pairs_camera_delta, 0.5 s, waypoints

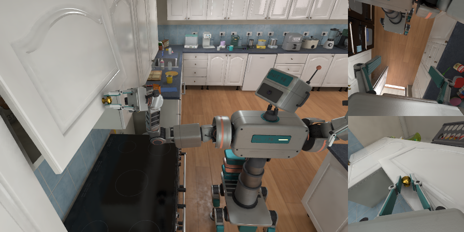R -223 -56 692, -47 7 -88, -9 -100 -3, 28. L 755 128 860, 1 84 54, 100 2 -5, 144. Camera 1954, -1 -84 -54

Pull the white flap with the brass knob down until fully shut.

R: position x=-63 y=+1 z=+9 rotation rx=+0.1 ry=-1.5 rz=+7.6 grip=-28 | L: position x=-1 y=+0 z=+0 rotation rx=+0.0 ry=+0.1 rz=-0.1
